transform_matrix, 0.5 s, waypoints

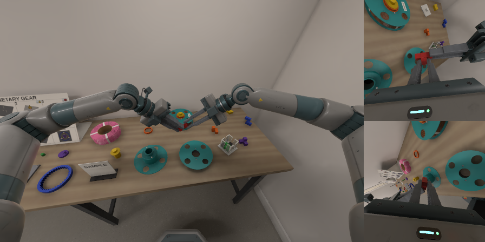R 564 -29 213, 7 75 -66, -50 -54 -67, 19. L 542 13 208, 18 -66 -73, -6 -75 66, 19. Base. Head 0 41. Camera 140 0 606, 75 0 -66, 0 -100 0
right matrix: 0.862 -0.503 0.069 0.564 -0.377 -0.543 0.750 -0.029 -0.340 -0.673 -0.657 0.213; gripper: 0.019
left matrix: 0.983 -0.062 0.176 0.542 0.071 -0.749 -0.658 0.013 0.172 0.659 -0.732 0.208; gripper: 0.019
base: 0.000 0.000 0.000
head: 0.001 0.721

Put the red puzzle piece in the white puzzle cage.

right matrix: 0.861 -0.504 0.068 0.564 -0.377 -0.543 0.751 -0.029 -0.341 -0.672 -0.657 0.213; gripper: 0.014
left matrix: 0.983 -0.063 0.175 0.541 0.070 -0.749 -0.658 0.013 0.173 0.659 -0.732 0.208; gripper: 0.030
head: -0.001 0.721
